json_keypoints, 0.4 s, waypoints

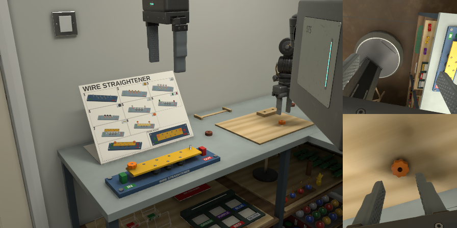R 8 -660 75, 0 1 -100, -85 -52 0, 45. L 457 106 443, 0 0 -100, 50 -87 0, 110. Base. Camera 396 734 554, 8 -94 -33, -100 -7 -3
{"right": {"points": [8.3, -661.2, 194.6, 35.6, -643.5, 74.6, -19.6, -677.0, 74.5]}, "left": {"points": [456.4, 106.8, 562.9, 488.8, 49.8, 443.2, 424.3, 162.6, 442.6]}, "base": [0.0, 0.0, 0.000]}

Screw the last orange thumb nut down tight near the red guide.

{"right": {"points": [7.8, -663.0, 144.0, 35.7, -646.2, 24.0, -19.2, -680.2, 23.9]}, "left": {"points": [456.7, 107.4, 562.6, 489.1, 50.4, 442.9, 424.5, 163.2, 442.3]}}
